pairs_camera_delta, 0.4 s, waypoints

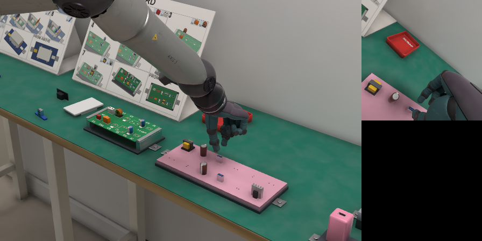R 90 51 1287, 0 88 48, 63 -37 68, 5, tips 15 32 125, 15 61 125, 6 43 74, -10 40 66, -22 39 60. Camera 726, 0 -88 -48

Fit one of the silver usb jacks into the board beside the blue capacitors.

position x=+0 y=+28 z=+16 grip=-1 thumb thumb_x=+0 thumb_y=+1 thumb_z=+0 index index_x=+0 index_y=+1 index_z=+0 middle middle_x=+0 middle_y=+0 middle_z=+0 ring ring_x=+0 ring_y=+0 ring_z=+0 little little_x=+0 little_y=+0 little_z=+0
